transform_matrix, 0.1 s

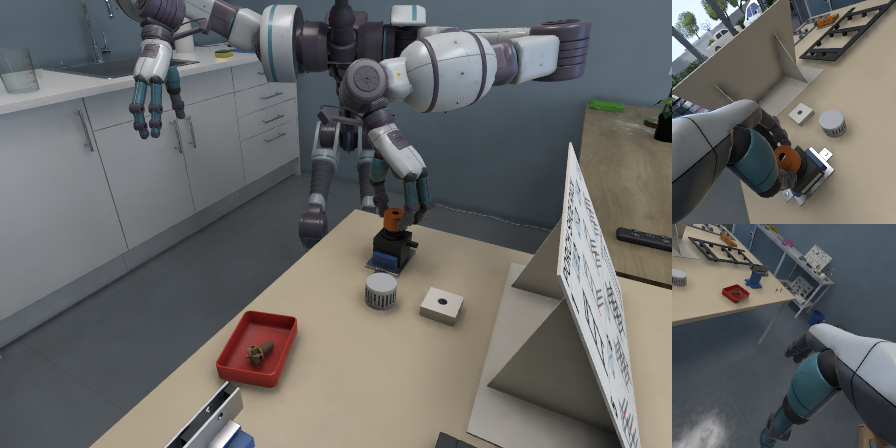R 593 -359 982, 0 0 -100, 100 0 0, 119, tips 21 -14 152, 30 130 154, 6 130 155. L 755 163 858, 0 0 -100, -64 -77 0, 34, tips 22 -32 153, 34 -87 154, 9 -85 154. Base. Camera 1468 123 1240, -86 -9 -50, -11 99 0
right matrix: 0.000 1.000 -0.001 0.593 1.000 0.000 0.000 -0.359 0.000 -0.001 -1.000 0.982; gripper: 0.119; thumb: 0.021 -0.014 0.152; index: 0.030 0.130 0.154; middle: 0.006 0.130 0.155
left matrix: 0.771 -0.637 0.000 0.755 -0.637 -0.771 0.002 0.163 -0.001 -0.001 -1.000 0.858; gripper: 0.034; thumb: 0.022 -0.032 0.153; index: 0.034 -0.087 0.154; middle: 0.009 -0.085 0.154
base: 0.000 0.000 0.000

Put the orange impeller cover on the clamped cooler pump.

right matrix: 0.000 1.000 0.000 0.593 1.000 0.000 0.000 -0.359 0.000 0.000 -1.000 0.982
left matrix: 0.771 -0.637 0.002 0.756 -0.637 -0.771 0.002 0.163 0.000 -0.003 -1.000 0.854; gripper: 0.020; thumb: 0.025 -0.062 0.143; index: 0.032 -0.071 0.150; middle: 0.008 -0.070 0.148
